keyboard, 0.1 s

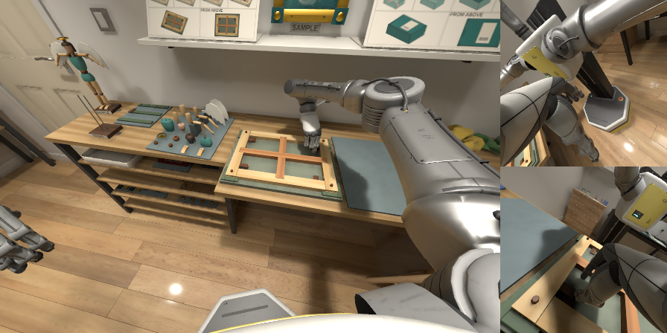R 270 460 558, 17 98 -10, -8 -9 -99, 13, tips 15 30 134, 16 71 136, 7 47 80, -11 43 71. L -397 284 109, 0 100 0, -81 0 59, 104, tips 9 10 133, 25 -112 135, 6 -113 135, -11 -113 131. Base. Head -9 46. Camera 502, 0 72 69, 100 0 0

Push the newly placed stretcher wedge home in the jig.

R> thumb 0 1 1
